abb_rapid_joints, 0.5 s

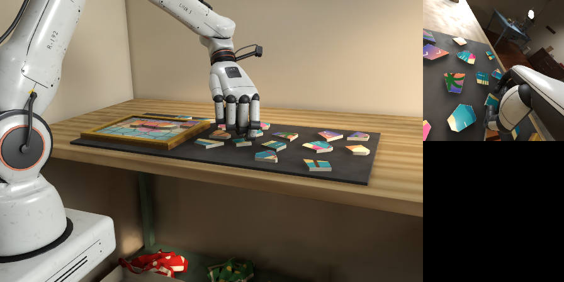R joints 16 25 91 -63 105 99, 518 -262 21, 0 0 -100, -78 -63 0, 22, tips 24 36 155, 24 97 157, 9 62 105, -14 57 94, -30 56 85. Torso joints 358. Camera -385 -569 309, 88 38 -29, 39 -92 -3
MoveAbsJ [16.4,25.3,91.4,-63.0,105.3,99.5], vmax, fine, tool0;
g_MoveTo 22.4;
Set_thumb [24.0,35.8,155.0];
Set_index [24.0,97.4,156.6];
Set_middle [8.6,61.6,105.3];
Set_ring [-14.1,56.9,93.8];
Set_little [-30.4,55.5,84.7];
Set_torso [358.4];

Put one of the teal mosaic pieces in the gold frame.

MoveAbsJ [16.4,25.9,92.1,-62.2,103.8,100.8], vmax, fine, tool0;
g_MoveTo 22.5;
Set_thumb [24.3,36.5,154.8];
Set_index [23.9,97.5,156.7];
Set_middle [9.1,61.7,104.8];
Set_ring [-13.7,57.1,93.5];
Set_little [-30.4,55.6,84.3];
